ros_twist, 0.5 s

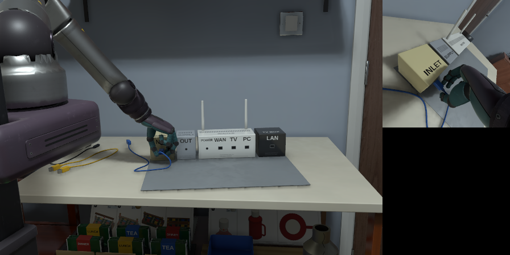R 571 -26 47, 5 4 -100, 58 -82 0, 18, tips 14 30 124, 24 63 125, 5 63 125, -10 42 60, -22 40 54. Base. Camera -450 -489 386, 92 32 -23, 33 -94 -3

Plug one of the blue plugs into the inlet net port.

twist: {linear: {x: 0.000, y: 0.000, z: 0.000}, angular: {x: 0.00, y: 0.00, z: 0.02}}
gripper: {position: 0.018}
thumb: {thumb_x: 0.000, thumb_y: 0.000, thumb_z: 0.000}
index: {index_x: 0.000, index_y: 0.000, index_z: 0.000}
middle: {middle_x: 0.000, middle_y: 0.000, middle_z: 0.000}
ring: {ring_x: 0.000, ring_y: -0.004, ring_z: 0.008}
little: {little_x: 0.002, little_y: -0.003, little_z: 0.009}
cmd_vel: {linear: {x: 0.000, y: 0.000}, angular: {z: 0.000}}
